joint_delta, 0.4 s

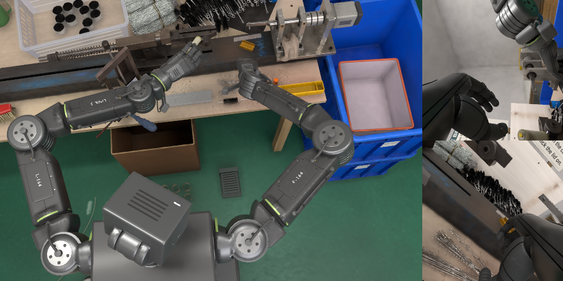R joints 108 54 -122 100 53 -44 67, 631 -283 832, 14 0 -99, 99 0 14, 29, tips 13 11 91, 13 68 92, 5 37 62, -9 33 56, -18 33 50. L joints 96 23 -92 102 10 -31 37, 610 -128 1024, 85 -26 -46, 1 88 -48, 26, tips 13 -20 104, 18 -59 105, 3 -59 105, -10 -59 102, -23 -61 92. Torso joints 587. Base. Camera 0 -175 1983, 34 1 -94, -8 -100 -4

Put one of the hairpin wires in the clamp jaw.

R486460494444567491474480t501514499i502486500m500500500r500500500l501500500 L500500500500500500500501t500500500i500501500m500500500l500500500 B500500500
